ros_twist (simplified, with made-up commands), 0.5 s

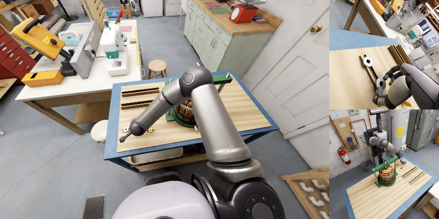R 428 100 881, 0 0 -100, 97 26 0, 12, tips 14 21 91, 15 55 92, 5 37 55, -9 35 49. Base. Head -10 56. Camera 121 -13 1487, 55 -10 -83, -17 -98 0

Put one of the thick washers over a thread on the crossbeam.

twist: {linear: {x: 0.000, y: -0.002, z: 0.027}, angular: {x: 0.00, y: 0.00, z: 0.00}}
gripper: {position: 0.000}
thumb: {thumb_x: 0.000, thumb_y: 0.000, thumb_z: 0.000}
index: {index_x: 0.000, index_y: 0.000, index_z: 0.000}
middle: {middle_x: 0.000, middle_y: 0.002, middle_z: -0.002}
ring: {ring_x: 0.000, ring_y: 0.002, ring_z: -0.002}
cmd_vel: {linear: {x: 0.000, y: 0.000}, angular: {z: 0.000}}
head: {pan: 0.00, tilt: 0.00}
